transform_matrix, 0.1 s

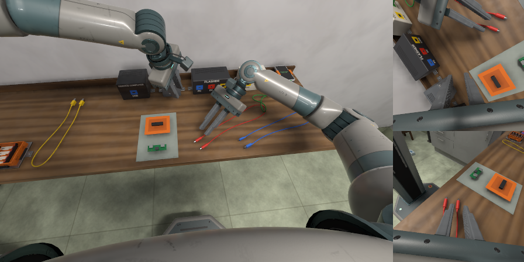R 494 -80 44, -36 61 -71, 86 51 0, 23. L 611 18 149, 31 -16 -94, -84 41 -35, 30. Base. Camera 128 -8 566, 57 -6 -82, -10 -100 0
right matrix: -0.361 0.861 -0.359 0.494 0.607 0.509 0.610 -0.080 0.708 0.002 -0.707 0.044; gripper: 0.023
left matrix: -0.442 -0.840 0.314 0.611 -0.897 0.413 -0.157 0.018 0.002 -0.351 -0.936 0.149; gripper: 0.030
base: 0.000 0.000 0.000

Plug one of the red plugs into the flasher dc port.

right matrix: -0.366 0.857 -0.364 0.485 0.604 0.516 0.607 -0.066 0.708 0.003 -0.706 0.027; gripper: 0.017
left matrix: -0.442 -0.840 0.315 0.611 -0.897 0.413 -0.158 0.018 0.002 -0.353 -0.936 0.149
